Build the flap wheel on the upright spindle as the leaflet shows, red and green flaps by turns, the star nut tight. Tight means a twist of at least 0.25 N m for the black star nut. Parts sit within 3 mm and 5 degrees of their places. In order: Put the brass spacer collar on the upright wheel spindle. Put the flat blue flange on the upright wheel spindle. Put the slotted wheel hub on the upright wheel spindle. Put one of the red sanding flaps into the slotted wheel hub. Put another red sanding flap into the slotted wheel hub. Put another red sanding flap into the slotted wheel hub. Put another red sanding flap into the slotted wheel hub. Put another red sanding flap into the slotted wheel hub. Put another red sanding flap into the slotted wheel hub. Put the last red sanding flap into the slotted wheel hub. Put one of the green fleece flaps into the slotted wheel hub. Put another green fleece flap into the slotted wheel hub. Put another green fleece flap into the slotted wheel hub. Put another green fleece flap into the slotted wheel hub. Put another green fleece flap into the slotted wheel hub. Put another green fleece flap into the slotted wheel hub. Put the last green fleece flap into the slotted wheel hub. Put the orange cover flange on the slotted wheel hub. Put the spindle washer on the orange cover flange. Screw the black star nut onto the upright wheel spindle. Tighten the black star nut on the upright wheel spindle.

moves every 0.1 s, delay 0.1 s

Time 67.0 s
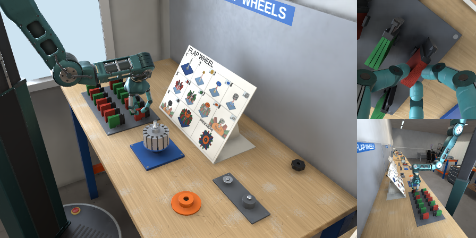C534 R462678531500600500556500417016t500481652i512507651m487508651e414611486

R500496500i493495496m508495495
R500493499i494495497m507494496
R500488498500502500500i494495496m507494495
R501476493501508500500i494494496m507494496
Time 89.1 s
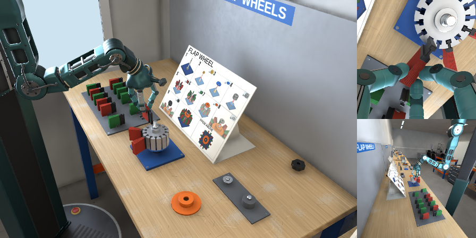C534 R472654498506600502416506446013t500480653i510506651m490506651e392616474

R499504499i498492497m504490496
R500504500i498492497m504490496
R500504500i498492498m504490496
R500504500i498492498m504490496
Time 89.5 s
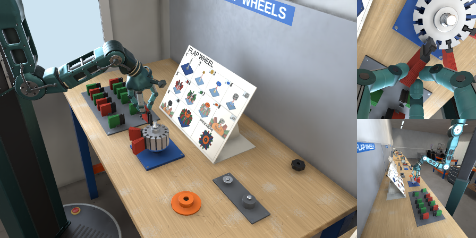C534 R472655498506600502416506446013t500480653i510506651m490506651e391616473

R500504500i498492497m504490496
R500504500i498492497m504490496
Ri498492497m504490496
Ri498492497m504490496
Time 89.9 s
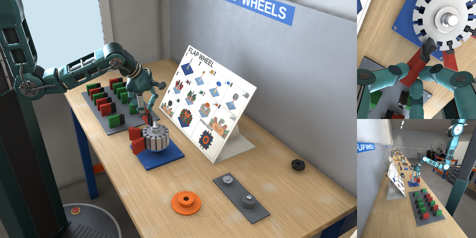C534 R472657498506600502416506446013t500480653i510506651m490506651e391616473

Ri498492497m504490496
Ri498492497m504490496
R500501500i498492497m504490496
R500503500501500501500i498492498m504490496
R500506500i498492498m504490496
R500511500i498492498m504490496
